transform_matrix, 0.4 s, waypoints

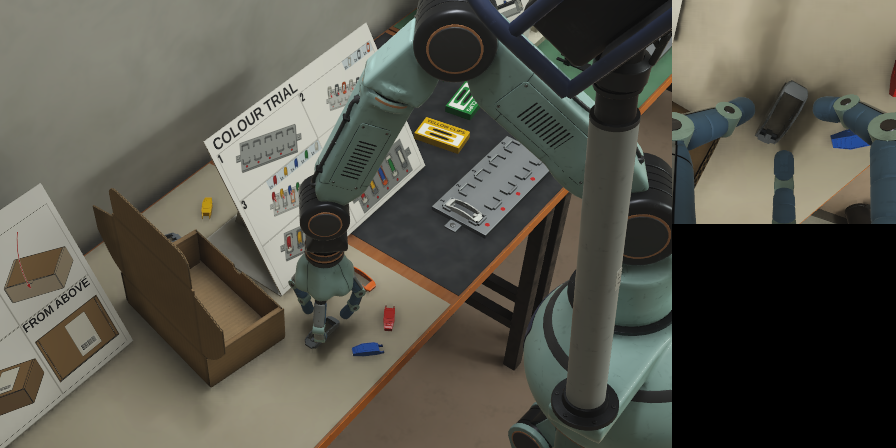R 344 231 838, 0 0 -100, -100 0 0, 52, tips 0 -34 146, 30 17 147, -30 17 147. Base. Camera -333 1053 2131, 44 -55 -71, -78 -63 0
matrix: 0.003 -1.000 -0.001 0.344 -1.000 -0.003 -0.003 0.231 0.003 0.001 -1.000 0.838; gripper: 0.052; thumb: 0.000 -0.034 0.146; index: 0.030 0.017 0.147; middle: -0.030 0.017 0.147
base: 0.000 0.000 0.000

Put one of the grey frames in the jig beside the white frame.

matrix: 0.011 -1.000 -0.001 0.339 -1.000 -0.011 -0.003 0.238 0.003 0.001 -1.000 0.824; index: 0.029 0.018 0.147; middle: -0.030 0.017 0.146
